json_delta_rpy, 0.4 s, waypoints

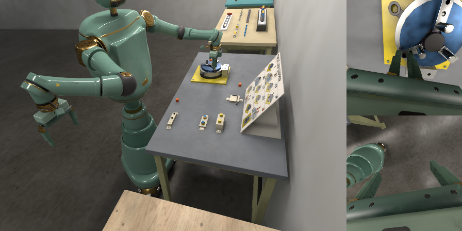R 162 -579 274, 0 0 -100, 0 -100 0, 110. L 448 417 103, 0 0 -100, -2 100 0, 15. Base. Camera 855 -909 805, -40 67 -63, 89 44 -10

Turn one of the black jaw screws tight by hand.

{"right": {"position": {"x": 0.2, "y": -0.4, "z": 0.2}}, "left": {"position": {"x": -0.5, "y": -0.2, "z": -0.3}, "rotation": {"roll": 0.5, "pitch": -0.3, "yaw": 55.2}}, "base": {"forward": -0.2, "left": 0.4, "turn_left": 0.0}}
